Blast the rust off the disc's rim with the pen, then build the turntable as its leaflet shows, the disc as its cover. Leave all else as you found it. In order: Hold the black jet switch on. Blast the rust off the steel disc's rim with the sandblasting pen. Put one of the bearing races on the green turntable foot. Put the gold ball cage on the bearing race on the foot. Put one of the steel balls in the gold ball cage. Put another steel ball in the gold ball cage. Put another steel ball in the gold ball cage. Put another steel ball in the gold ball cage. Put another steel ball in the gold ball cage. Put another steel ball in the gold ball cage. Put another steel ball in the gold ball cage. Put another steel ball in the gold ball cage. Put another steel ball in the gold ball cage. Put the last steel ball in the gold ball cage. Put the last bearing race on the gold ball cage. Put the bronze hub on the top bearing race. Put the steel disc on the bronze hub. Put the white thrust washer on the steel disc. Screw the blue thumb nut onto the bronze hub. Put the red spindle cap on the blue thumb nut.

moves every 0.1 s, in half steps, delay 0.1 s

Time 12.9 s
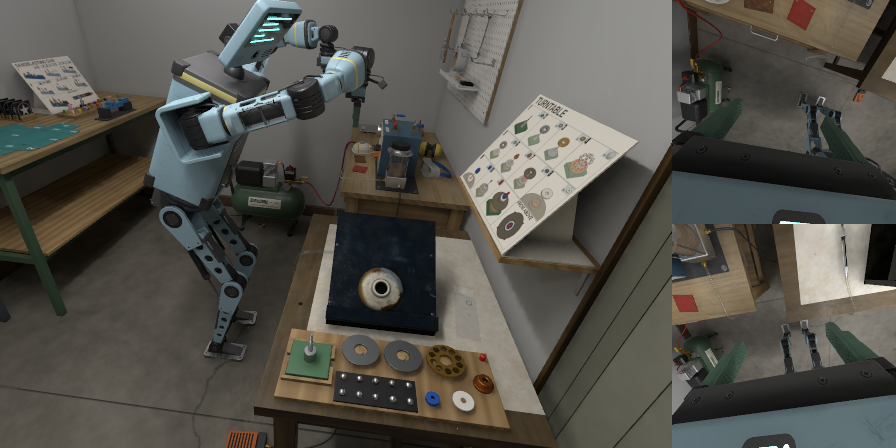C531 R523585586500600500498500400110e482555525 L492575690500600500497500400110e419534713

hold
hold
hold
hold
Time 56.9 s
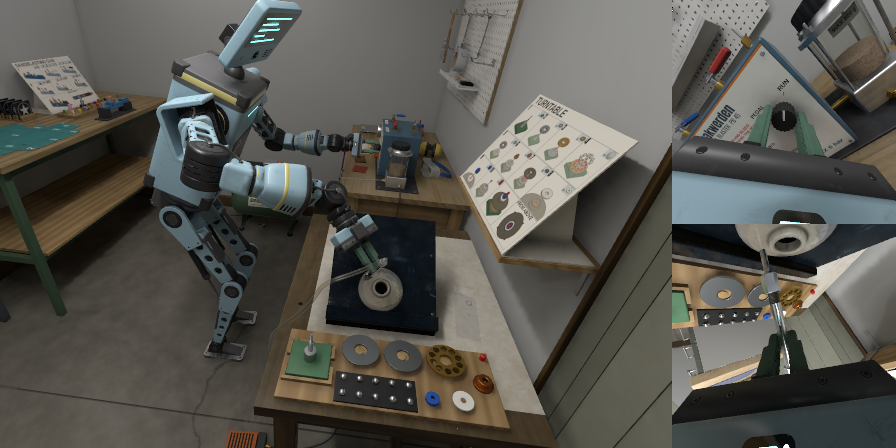C531 R538635432560564452576473559012e432579441 L563638679600499492496586449032e432644696

R512486518
R514486517
R516488515
R517490512e521488509
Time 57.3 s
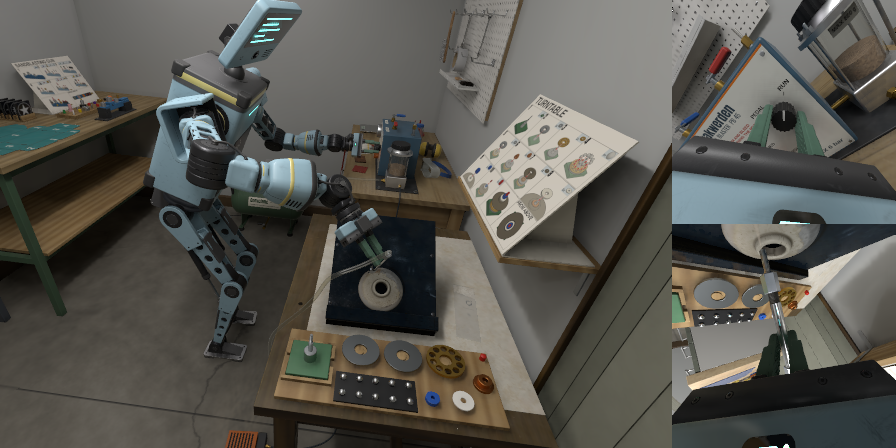C531 R541632436560564452576472559012e435578442 L563638679600499492496586449032e432644696

R519490512
R521490511
R522492507
R526494504
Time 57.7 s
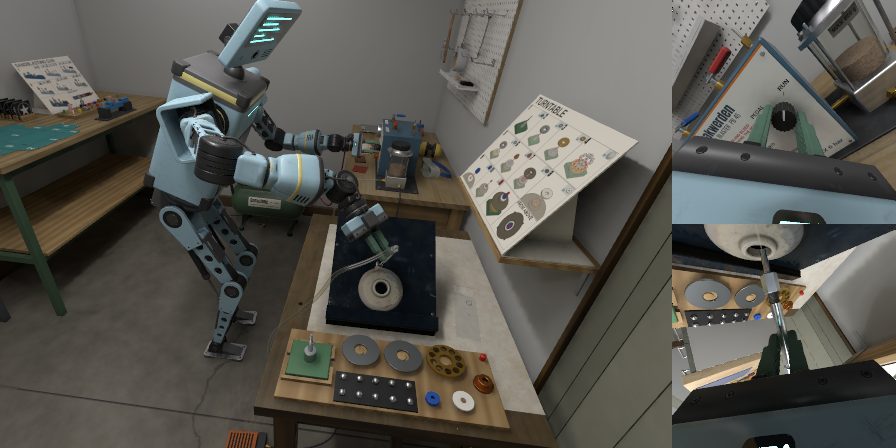C531 R545630438560564452576472559012e439576444 L563638679600499492496586449032e432644696

R526496504
R526496504
R526496506
R522496505
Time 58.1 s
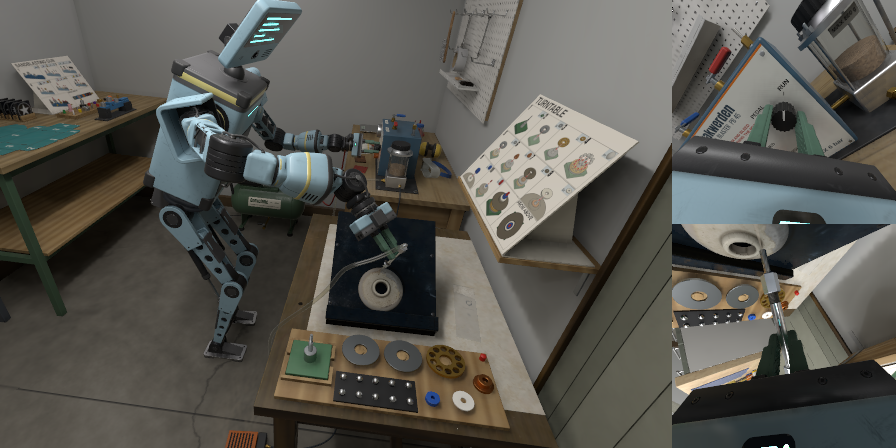C531 R550629439560564452576472559012e444576447 L563638679600499492496586449032e432644696

R499502496
R474506486
R464508486
R467506491
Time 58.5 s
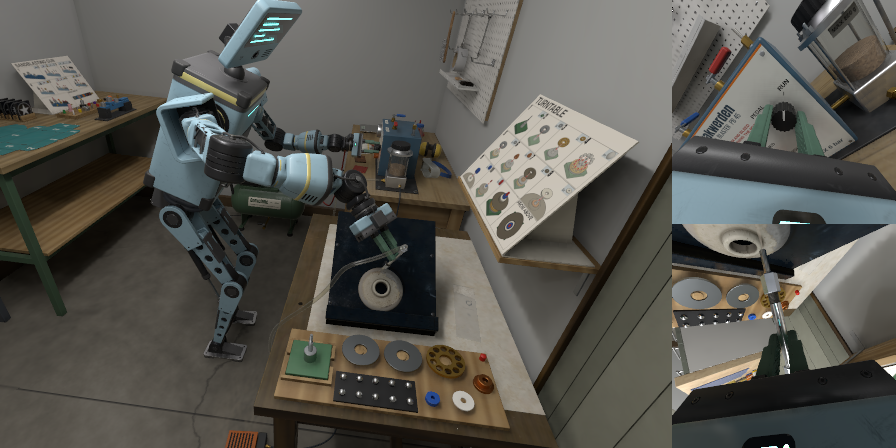C531 R549630438560564452576472559012e444576447 L563638679600499492496586449032e432644696

R467508491
R466514486
R470520476
R475524471
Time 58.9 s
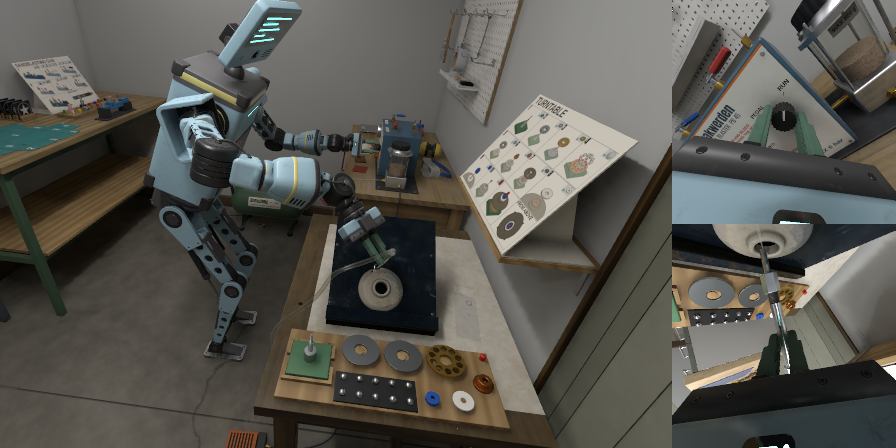C531 R542632435560564452576472559012e437578443 L563638679600499492496586449032e432644696

R483526465
R491526461
R501526463e504502501
R508524465
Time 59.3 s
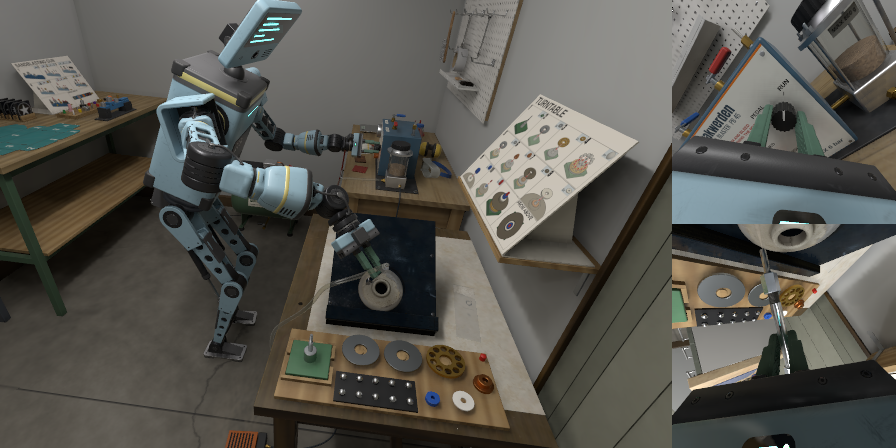C531 R539638428560564452576473559012e433580442 L563638679600499492496586449032e432644696

R517524467
R521526468
R530520472
R534514478
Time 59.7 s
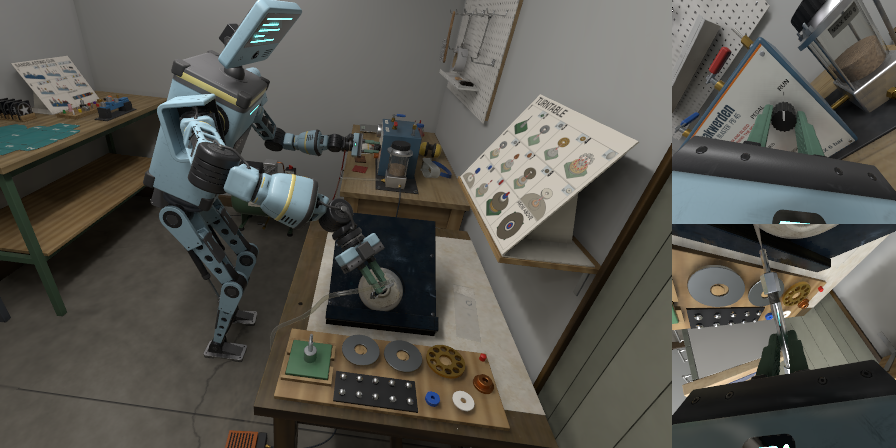C531 R543644421560564452576472559012e436581443 L563638679600499492496586449032e432644696

R524506488
hold
hold
hold
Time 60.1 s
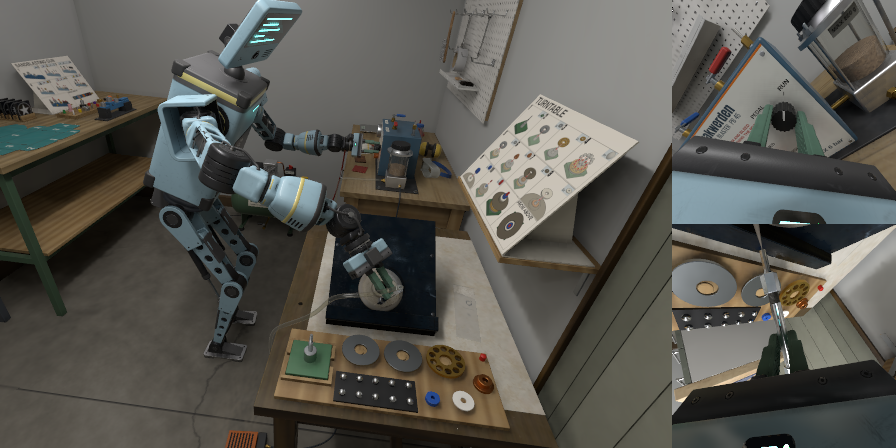C531 R547645418560564452576472559012e441581445 L563638679600499492496586449032e432644696

hold
hold
R518502496
R538502495
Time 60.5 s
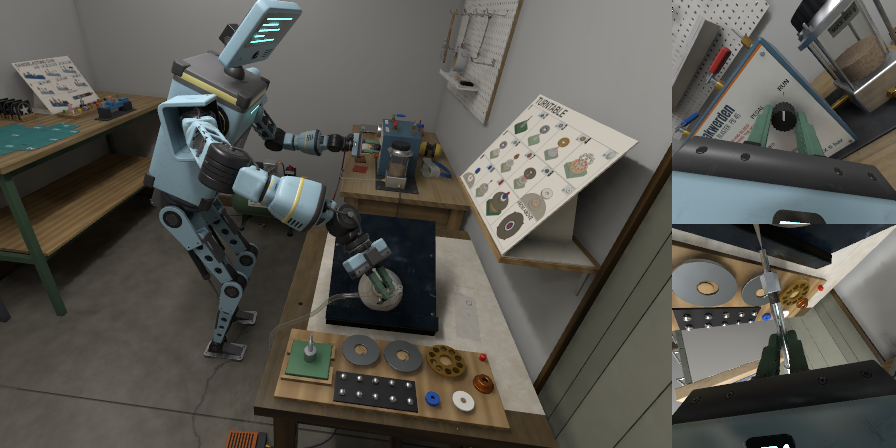C531 R547645418560564452576472559012e441581445 L563638679600499492496586449032e432644696

R546496503
R544486510
R542486513
R540490513
